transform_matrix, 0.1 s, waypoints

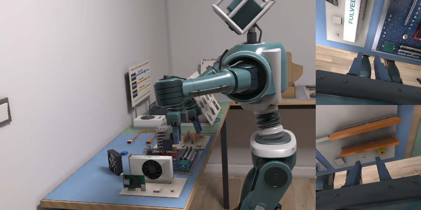R 311 -299 55, -27 1 -96, -1 -100 -1, 35. L 318 160 158, 0 -1 -100, -1 -100 1, 28. Base. Camera -23 1584 638, 27 -94 -22, -96 -26 -8
right matrix: 0.962 -0.013 -0.271 0.311 -0.011 -1.000 0.009 -0.299 -0.271 -0.005 -0.962 0.055; gripper: 0.035
left matrix: 1.000 -0.013 -0.001 0.318 -0.013 -1.000 -0.005 0.160 -0.001 0.005 -1.000 0.158; gripper: 0.028
base: 0.000 0.000 0.000

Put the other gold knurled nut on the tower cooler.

right matrix: 0.920 -0.007 -0.392 0.307 -0.008 -1.000 0.000 -0.338 -0.392 0.003 -0.920 0.051; gripper: 0.036
left matrix: 1.000 0.001 -0.004 0.319 0.001 -1.000 -0.003 0.159 -0.004 0.003 -1.000 0.158
